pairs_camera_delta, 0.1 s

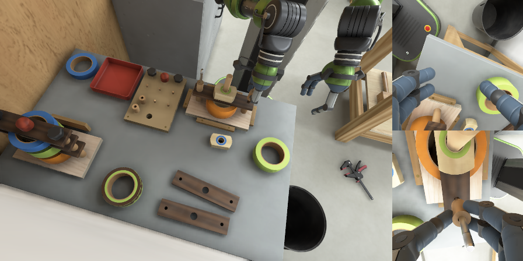R 179 -116 688, -1 33 94, 24 -92 32, 9, tips 0 -12 145, 12 15 146, -12 14 146. L 365 -94 695, -17 49 85, 8 87 -49, 57, tips 0 37 145, 12 -36 147, -12 -37 147. Base. Camera 1521, 6 -42 -91

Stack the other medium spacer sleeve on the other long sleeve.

R: position x=-1 y=+8 z=+18 rotation rx=-0.2 ry=+0.0 rz=+0.0 grip=-9 thumb thumb_x=+0 thumb_y=+17 thumb_z=-7 index index_x=+0 index_y=-15 index_z=-6 middle middle_x=+0 middle_y=-18 middle_z=-8 | L: position x=+0 y=+0 z=+0 rotation rx=+0.0 ry=+0.1 rz=+0.0 grip=+1 thumb thumb_x=+0 thumb_y=+0 thumb_z=+0 index index_x=+0 index_y=-1 index_z=+0 middle middle_x=+0 middle_y=+0 middle_z=+0 | base forward=+0 left=+0 turn_left=+0.0
